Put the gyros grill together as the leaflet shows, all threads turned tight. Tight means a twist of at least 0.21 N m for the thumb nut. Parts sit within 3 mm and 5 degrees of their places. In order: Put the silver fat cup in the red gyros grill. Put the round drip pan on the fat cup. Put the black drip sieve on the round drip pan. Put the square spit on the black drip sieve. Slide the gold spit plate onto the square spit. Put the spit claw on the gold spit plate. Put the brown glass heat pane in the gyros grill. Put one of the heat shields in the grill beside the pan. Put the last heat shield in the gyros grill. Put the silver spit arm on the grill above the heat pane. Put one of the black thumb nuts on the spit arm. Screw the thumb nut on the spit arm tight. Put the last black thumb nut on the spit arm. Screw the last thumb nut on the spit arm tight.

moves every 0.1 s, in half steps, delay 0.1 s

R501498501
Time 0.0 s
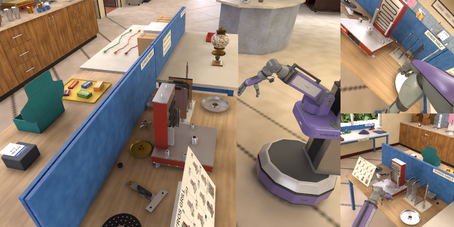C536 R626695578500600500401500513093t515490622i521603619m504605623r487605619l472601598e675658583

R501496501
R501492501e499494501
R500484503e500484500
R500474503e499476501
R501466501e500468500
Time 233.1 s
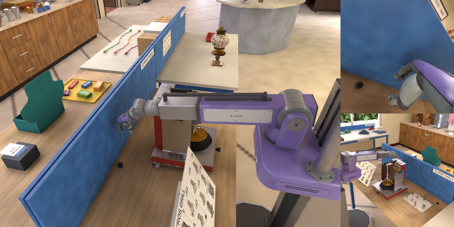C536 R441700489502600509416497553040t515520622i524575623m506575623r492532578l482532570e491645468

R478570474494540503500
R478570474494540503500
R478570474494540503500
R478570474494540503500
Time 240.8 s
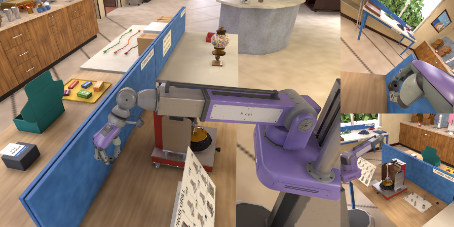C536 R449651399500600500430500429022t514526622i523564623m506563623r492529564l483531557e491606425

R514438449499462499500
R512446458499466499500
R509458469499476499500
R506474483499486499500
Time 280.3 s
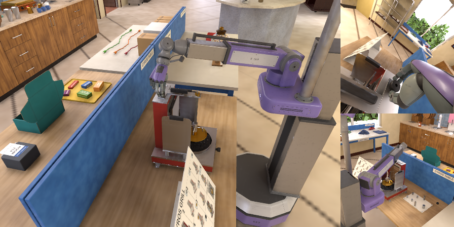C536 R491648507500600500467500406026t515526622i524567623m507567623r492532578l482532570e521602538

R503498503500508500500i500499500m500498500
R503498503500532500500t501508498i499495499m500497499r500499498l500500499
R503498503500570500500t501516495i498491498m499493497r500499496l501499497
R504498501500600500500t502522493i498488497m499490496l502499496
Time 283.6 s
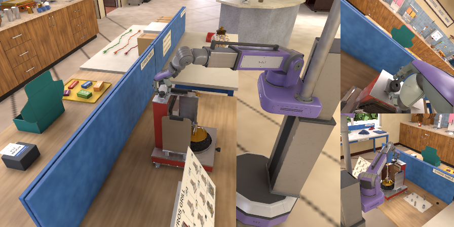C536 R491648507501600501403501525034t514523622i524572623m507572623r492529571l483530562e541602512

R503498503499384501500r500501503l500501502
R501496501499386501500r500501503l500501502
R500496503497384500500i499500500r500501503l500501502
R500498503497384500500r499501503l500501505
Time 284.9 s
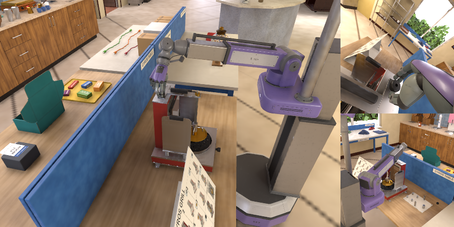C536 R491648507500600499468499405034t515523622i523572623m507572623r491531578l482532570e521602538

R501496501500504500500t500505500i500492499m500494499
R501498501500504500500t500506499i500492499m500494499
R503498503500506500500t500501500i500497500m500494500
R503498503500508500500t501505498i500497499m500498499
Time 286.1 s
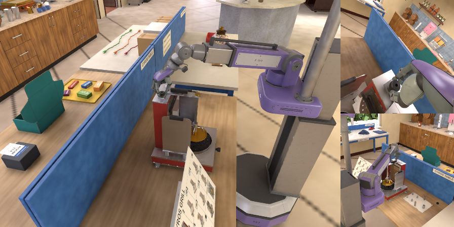C536 R491648507501600500401501487022t514528622i524565623m506566623r492529572l484531562e541602524

R501498501501614501500
R501496501501614501500r500499496
R501496501500616500500r500499496l500500498
R501496501501614499500
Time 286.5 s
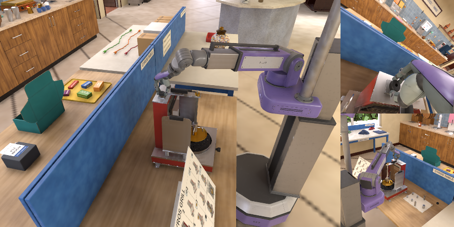C536 R491648507500600500420500560022t514528622i524565623m506565623r492528568l484531559e540602506

R501496501501614499500
R501496501501616499500i498488497r500500497
R501496501501592499500
R501496501503550497500
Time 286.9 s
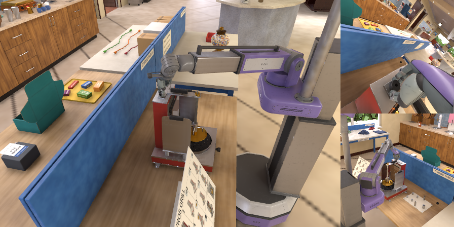C536 R491648507499600500485500599022t514528622i524565623m506565623r492528566l484530557e524602492

R501496501
hold
Rt505515496i498491498m500493498r500501498
Rt504511497i498493499m500495499r500501499
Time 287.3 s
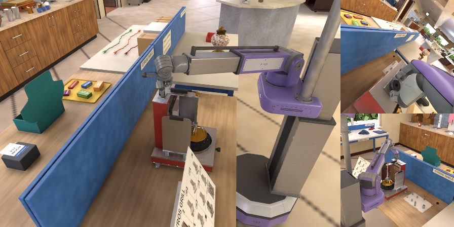C536 R491648507500600501498499600022t514528622i524565623m506566623r492528565l484531556e518602490

R501496501500498500500t501504499i500498499m500498499r500500499
R501498501t499500500i501500500m500500499r500499500
R501498501500496500500t499500500m500501500
R501498501500488500500t499499500i500501500m500501500
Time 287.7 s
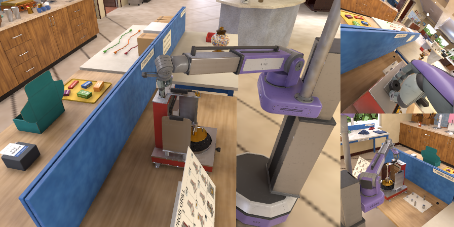C536 R491648507500600501497499600025t514526622i525566623m506567623r493528566l484531556e518602490

R501498501499452501500m500501500
R503498503499414501500t500497500i499503500m500503500
R506498503500390500500t500496500i499505500m500505500r500501502l500500502
R504498501500384500500t501497500r499501504l499500508
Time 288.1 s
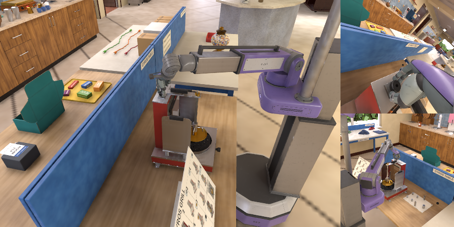C536 R491648507500600500459500591029t514525622i524568623m506569623r493527566l484530557e526602493

R501498501499384501500t501499500m500502500r499503509
R503496503499384501500r499503507
R503496503499384501500l499502508
R503496503499384501500r500501504
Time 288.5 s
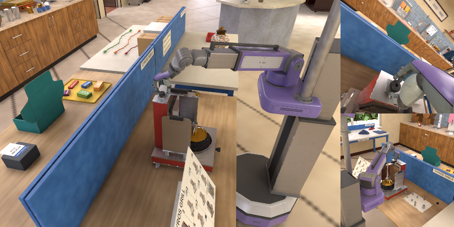C536 R491648507501600501406501535034t514523622i524572623m506572623r492530574l483530564e540602507

R503498503497384503500r500501503
R501498504497384503500
R500496503496386501500l500501502
R500496503497386500500
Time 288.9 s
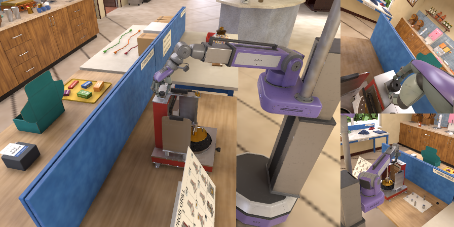C536 R491648507500600501409500458034t514523622i524572623m506572623r492531578l482532570e540603525

R501498501497384500500
R501498501497390500500
R500496503497428500500
R500496503497468500500
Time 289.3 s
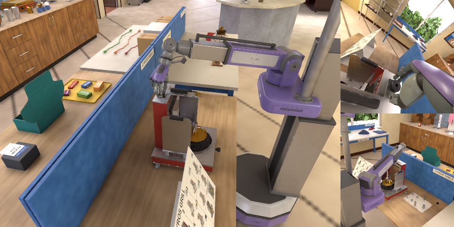C536 R491648507499600500462500408034t514523622i524572623m506572623r492532578l481533571e525602537

hold
hold
hold
R503498503501502499500t501505500i500495500m500496500
Rt501506500i500493500m500495500
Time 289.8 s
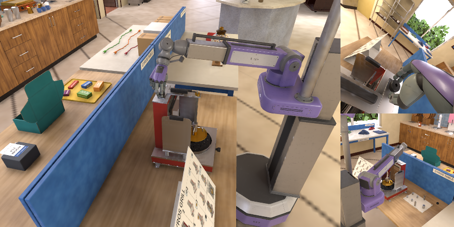C536 R491648507499600499468499405034t514523622i524572623m506572623r492532578l481533571e521602538

R503496500500504500500t500506500i500493500m500495500
R503496500499504501500t500505500i500493499m500495500
R503498503500508500500t500500499i500498500m500495500
R503498503500516500500m500497500
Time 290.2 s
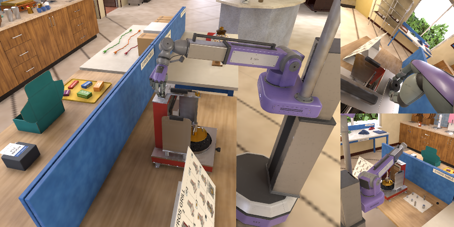C536 R491648507500600500466500406025t515526623i524566623m506567623r492532578l481533571e522602538

R503498503500550500500t502514495i499491498m500494497r500499498l501500499
R503498503500584500500t503527490i498484496m499488494r500499496l501499496
R504498501500604500500t504532487i497482495m499485493l502499496
R504496501501610501500t505534485i496481494m499484493r500499496l502499496
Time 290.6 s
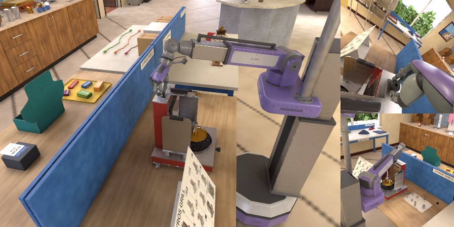C536 R491648507501600500439500421022t514528622i525565623m506565623r492531577l482532569e529602535

R503496500501610501500r500499496l502500496
R501496501500608503500i497480494r500499496l501499496
R501496501500610503500t507532485r500499496l501499496
R501496501501610501500r500499496l501499496
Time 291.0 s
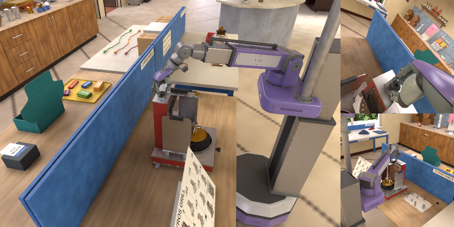C536 R491648507501600500401501483021t513529622i524565623m506565622r492530572l483531564e541603522

R501496501501610501500
R501496501501610501500r500499496l501500497
R501496501503610500500
R500496500501604499500i495480494r500500496
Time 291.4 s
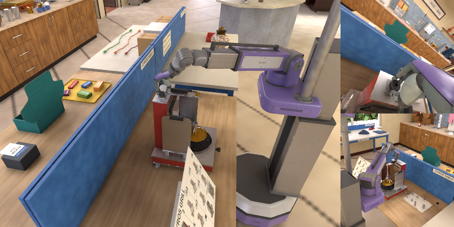C536 R491648507500600499416500555020t513529622i526564623m506565622r492529569l484530559e540602505

R500496500501570499500t507532485r500500496l500501499
hold
hold
hold
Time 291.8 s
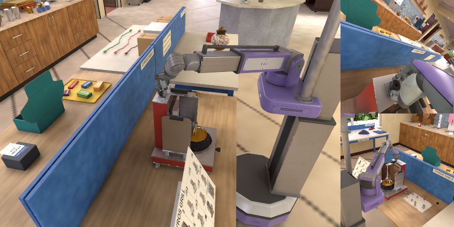C536 R491648507500600500452500588021t513529622i525565623m505565622r492529565l483531557e530602495

R500496503500512500500t507524491i497484496m500489496r500500497l500500499
R501496501500524500500m500488495
R501496501500530500500t507528489i496482495m500487495l501500500
R501496501500530500500t507531486i496480494m500485493l501500501
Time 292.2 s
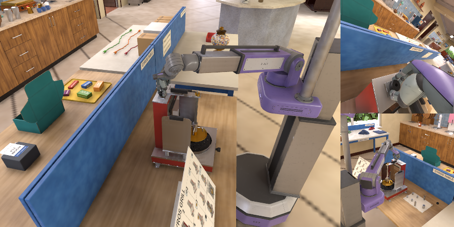C536 R491648507500600500459500591021t514529622i525565623m505565623r492529564l483531556e528602494

R501496501500532500500t506533485i496479493
R501496501500530500500
R501496501500520500500
hold
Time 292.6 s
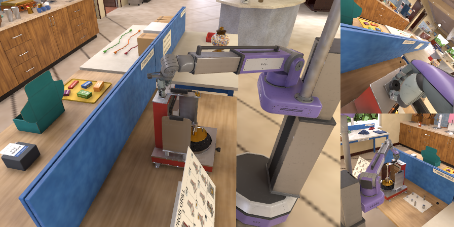C536 R491648507500600500478500598021t515529622i524565623m506564622r492528563l483531556e523602492

R501496501
Rt506529488i497481495m500487495
Rt505523491i498484496m500490496
Rt503512496i499492498m500495498r500500499
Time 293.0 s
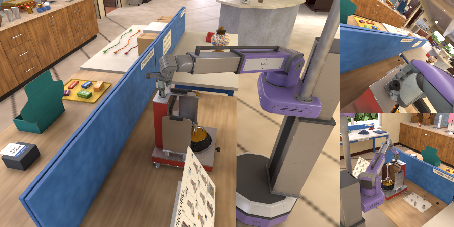C536 R491648507500600500482500598021t515529622i523565623m506565622r492528563l483531556e522602491

R501496501500498500500t499500500i500499500m500499500r500499500l500500499
R501498501500496500500i499500500m500501500r499500500l500500499
R501498501500494500500t500499500i499500500r500500499l500500501
R501498501500472500500i500500499m500501500r500501500l500500501
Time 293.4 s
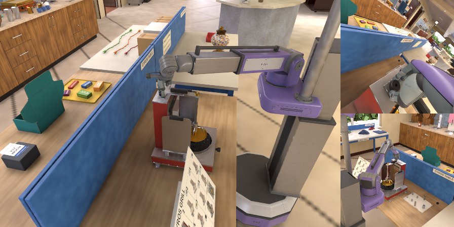C536 R491648507500600500481500598024t514527622i524567623m505566623r492528564l483531555e523602491

R501498501500432500500t500499500i500501500
R503498503500398500500t500496499i500506499m500504499r500500501
R503498503500386500500t500495499m501507499r499501507l500500506
R503496503499384501500t500497500i500504500r499501506l500500510
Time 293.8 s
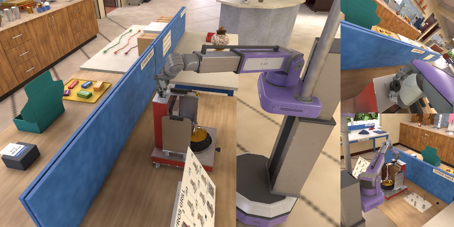C536 R491648507501600500444500583028t515525622i523569623m505568623r493529564l483531556e532602497

R503496503499384501500i500501500m501502500l500500507
R503496503497384503500t500501500i500499500r499502505l500501508
R503498503497384503500r500502505l500501506
R501498504499384501500r500501503l500501506
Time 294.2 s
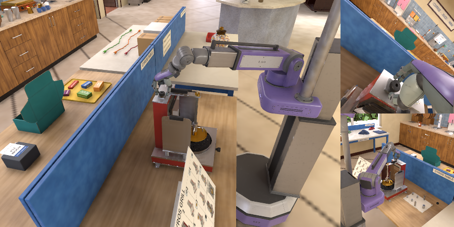C536 R491648507501600501402501518035t515522622i523572623m506573622r492530572l482531564e542602514

R501498504499382501500r500500502
R500496503497406503500r500500502
R500496503496450501500l500501502
R501496501497484500500
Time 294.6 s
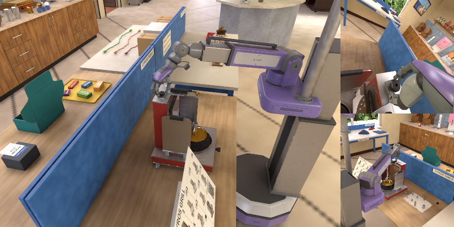C536 R491648507499600501416500446034t515523622i523572623m506572622r492531577l482531569e537602530

hold
R503498503
hold
hold
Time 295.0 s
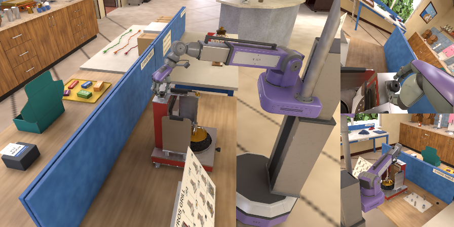C536 R491648507499600500420499441034t515523622i523572623m506572622r492532578l482532570e536602531

hold
R503500503
hold
hold
hold
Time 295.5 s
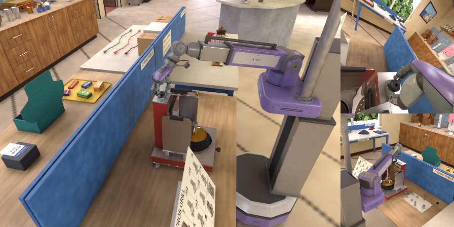C536 R491649507499600500419499441034t515523622i523572623m506572622r492532578l482532570e536603532

Rt500502500i500498500m500498500
R501498501500502500500t500504500i500497500m500496500
Ri500497500
R503498503500502500500t500504500i500497500m500496500
R503498503500504500500t500503500i500497500m500496500
R501498501500506500500t500498500i500497500
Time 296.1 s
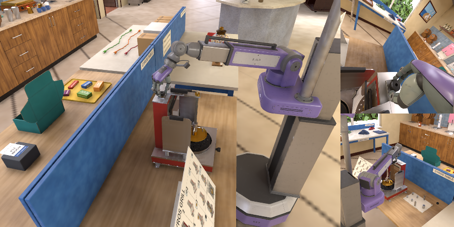C536 R491649507500600500419500442026t515527622i523568623m506568622r492532578l482532570e536603531

R503498500500516500500t501505499i500498500m500498500
R503498503500524500500t502518494i499493498m499493497r500499496l501500498
R503496503500530500500t504530488i498487497m499488495l502499496
R501496501500530500500t505531487i498485496m499485494r500499496
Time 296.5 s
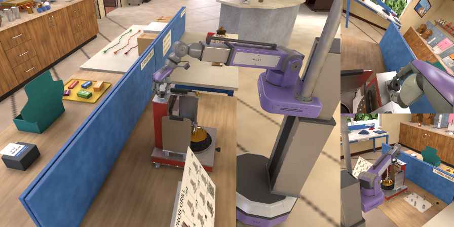C536 R491649507500600500412500452023t514528621i524567623m506567622r492531577l482532569e538603530

R501496501500530500500t505530487i498484496m500485494r500499496l502499496
R501496501500528500500m500485494r500499496l501499496
R501496501500518500500r500499496
Rt505530486r500499496l501499496
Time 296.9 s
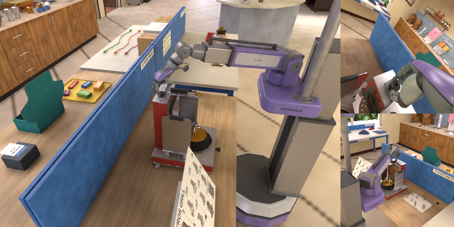C536 R491649507500600500405500470022t514529621i524566623m506566622r492530572l483531564e540603526

Rr500499496l501500496
hold
Rr500499496
R501498501501508501500i497484495r500499496l500501498
R501498501500518500500
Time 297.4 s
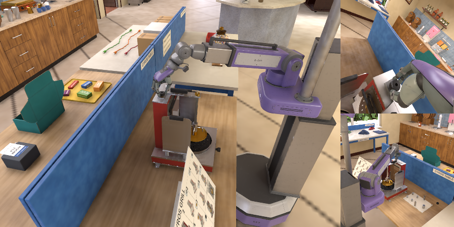C536 R491649507500600500404500471021t514529621i524566623m506566622r492529568l484530559e541603525

R501496501500526500500
R501496501500530500500r500500497l500500499
R501496501501532501500
R501496501500532500500
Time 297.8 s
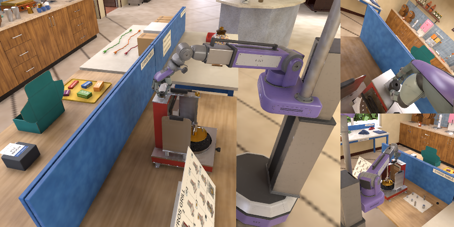C536 R491649507500600500401500486022t514529621i523566623m506566622r492528565l483531557e542603522

R501496501500524500500
hold
hold
hold
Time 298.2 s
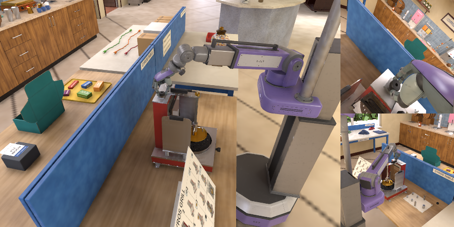C536 R491649507500600500400500502022t514529621i523566623m506566622r492528564l483531556e543603518

R500496503500512500500
R501498501500524500500
R501498501500532500500
R501496501500532500500
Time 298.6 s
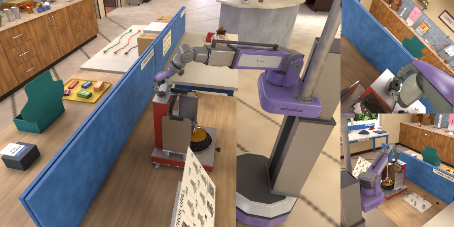C536 R491649507500600500400500510021t514529621i523566623m506566622r492528564l483531556e543603516

R500496503500532500500
R500496503501528501500
R501496504501518501500
Rt508531486r499501499
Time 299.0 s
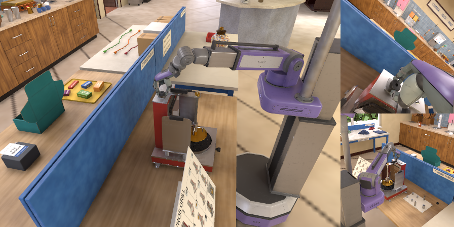C536 R491649507500600500405500530022t512529621i523566622m506566622r492528564l483531556e542603511

R501496504500502500500
hold
hold
R501496504500512500500
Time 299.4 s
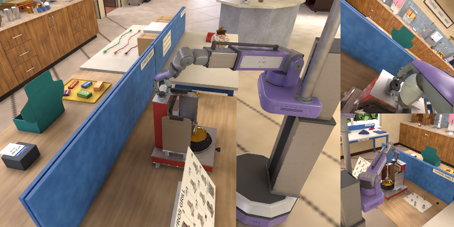C536 R491649507500600500406500533022t513529621i523566622m506566622r492529564l483531556e542603510

R501496504500524500500
R501498501500530500500t509531486
R501496501500532500500
R501496504500532500500
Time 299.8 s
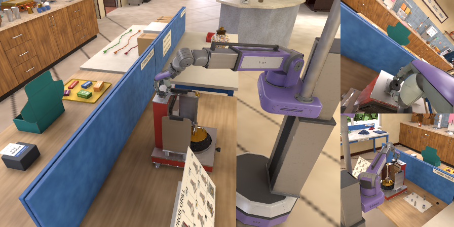C536 R491649507500600500411500545022t512529621i523566622m507566622r492529564l483531556e541603507

R501498504500530500500
R501496504500520500500
hold
Rt511531486m499484493
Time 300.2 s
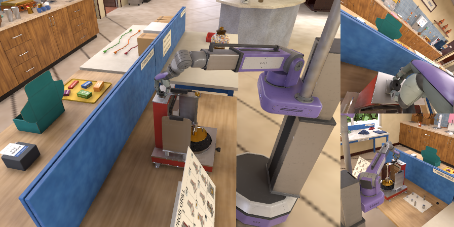C536 R491649507500600500420500560022t512529621i523566622m507566622r492529564l483531556e538603503

hold
hold
R503498503500512500500
R503498503500524500500
R503496503500530500500
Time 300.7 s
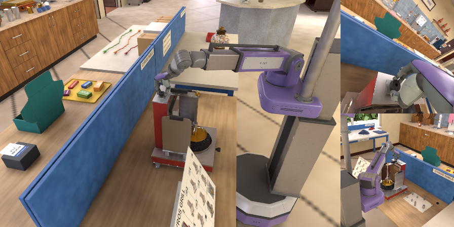C536 R491649507500600500422500562022t513529621i523566622m507566622r492529564l483531556e538602503

R501496504500532500500t511532485
R501498504500532500500
R501498504500530500500
R503496503500520500500t513532485
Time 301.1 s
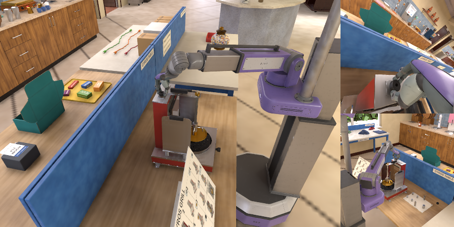C536 R491649507500600500436500577021t512529621i524565622m507566622r492529564l483531556e534602499

hold
hold
R501498504500512500500t515532485
R501498504500524500500
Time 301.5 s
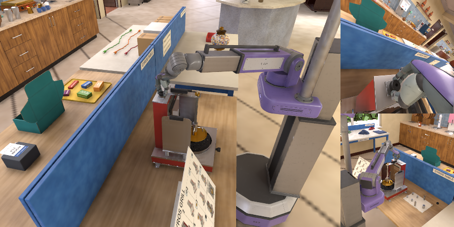C536 R491649507500600500443500582021t511529621i524565622m507566623r492529564l483531556e533602497

R503496503500530500500
R503498503500528500500t516532484m498483492
R503498503500520500500
hold
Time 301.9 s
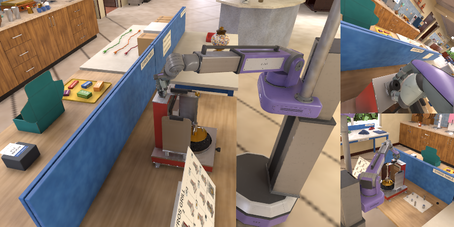C536 R491649507500600500456500590021t511529621i524565622m507566622r492529564l483531556e529602495

hold
R500496503500512500500t517532484i497484496m499485494
R500496503500522500500
R500498503500530500500
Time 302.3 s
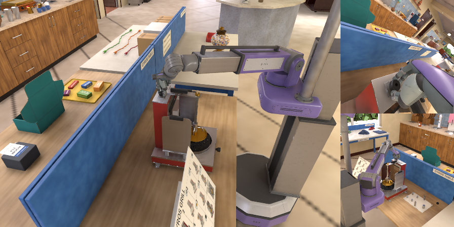C536 R491649507499600500461500592020t511529621i524565622m505565622r492529564l483531556e528602494

R501498504499528499500
R501498504500520497500
Rt518533484i496484495m501486494
hold
